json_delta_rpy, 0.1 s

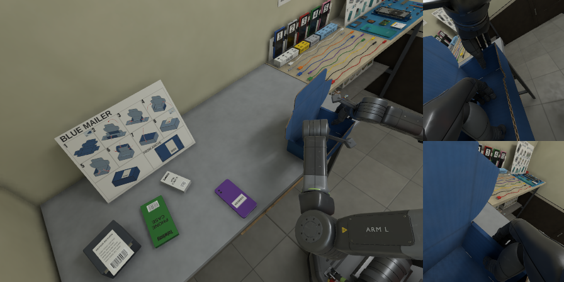R 449 -130 841, 30 9 -95, 44 -90 5, 15, tips 18 28 123, 20 61 125, 4 56 124, -12 54 121, -28 56 109. L 422 13 817, 1 0 -100, -33 94 -1, 55, tips 15 -12 124, 21 -81 125, 4 -84 125, -12 -84 122, -27 -87 109. Base. Camera 177 598 1575, 57 -31 -76, -62 -78 -14

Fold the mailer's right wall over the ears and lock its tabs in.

{"right": {"position": {"x": -0.6, "y": 0.9, "z": -0.6}, "grip": 0.02, "thumb": {"thumb_x": 0.1, "thumb_y": -8.0, "thumb_z": 2.0}, "index": {"index_x": 0.1, "index_y": 6.5, "index_z": 2.0}, "middle": {"middle_x": -0.4, "middle_y": 2.1, "middle_z": 0.5}}, "left": {"grip": 0.61}}
